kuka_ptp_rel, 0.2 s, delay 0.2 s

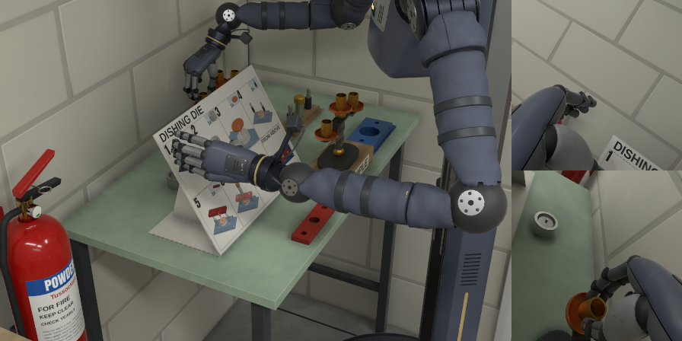R joints 3 44 0 86 68 -61 -42, 489 -417 141, -1 0 -100, 84 54 -1, 20, tips 14 29 124, 24 64 125, 6 64 125, -9 40 63, -21 39 57. L joints -9 42 -23 113 19 7 82, 476 132 303, 36 -91 -18, -90 -29 -32, 96, tips 15 12 123, 21 -106 124, 4 -106 125, -13 -107 122, -28 -104 102. Torso joints 943. Base. Camera 451 1397 989, -5 -86 -51, -100 6 -2

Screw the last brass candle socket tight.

R: PTP_REL {A1 0.58, A2 -9.62, A3 2.48, A4 4.94, A5 -24.16, A6 -7.30, A7 25.06}
R: GRIP(5.0)
R: SET_middle({middle_x 0.2, middle_y -1.0, middle_z -0.3})
R: SET_ring({ring_x -0.4, ring_y -0.1, ring_z -2.6})
R: SET_little({little_x 0.4, little_y 0.6, little_z -1.1})
